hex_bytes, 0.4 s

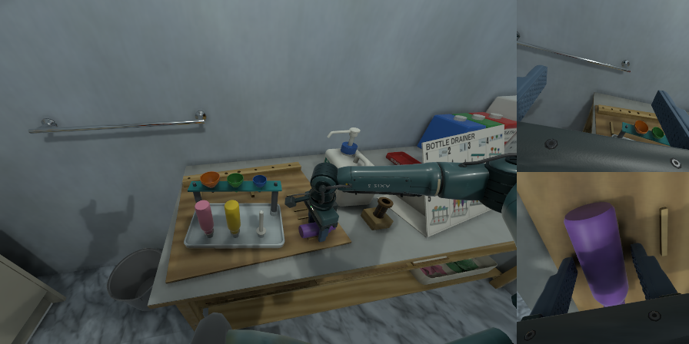R 184 484 360, 10 99 3, -22 -1 98, 57. L -368 -12 135, -10 17 98, 99 -7 11, 110. Base. Head -12 36. Camera 513, 0 59 81, 100 0 0

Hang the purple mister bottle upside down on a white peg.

8097FF80B800800800ABD800800800800800800000800800800800800
